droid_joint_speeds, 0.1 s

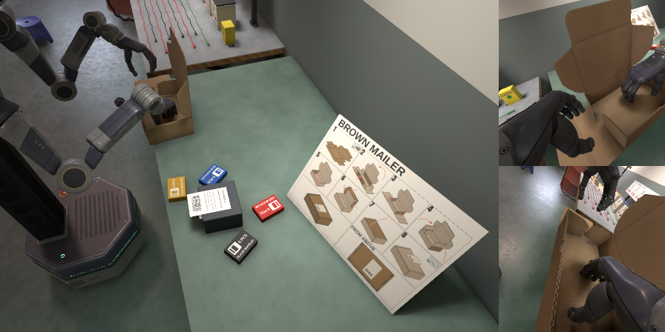R joints 36 44 -58 85 62 -79 -41, 506 -91 17, 1 0 -100, 35 94 0, 67, tips 15 7 124, 21 89 125, 5 89 125, -12 91 122, -28 91 108. L joints 8 20 1 113 31 -92 0, 484 138 103, 5 -41 -91, -97 18 -14, 51, tips 15 -14 124, 21 -80 125, 4 -80 125, -12 -81 122, -28 -83 109. Torso joints 500. Base. Camera 517 -1041 838, 21 61 -77, 94 -33 0

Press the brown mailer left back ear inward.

[0.01, 0.00, 0.00, 0.01, 0.00, 0.00, 0.00, 0.26, 0.000, 0.000, 0.000, 0.000, 0.000, 0.000, 0.000, 0.000, 0.000, 0.000, 0.000, 0.000, 0.000, 0.000, 0.000, -0.07, -0.03, -0.01, -0.33, -0.13, 0.21, 0.17, 0.46, 0.000, 0.000, 0.000, 0.000, 0.000, 0.000, 0.000, 0.000, 0.000, 0.000, 0.000, 0.000, 0.000, 0.000, 0.000, 0.000, 0.000, 0.000, 0.00]
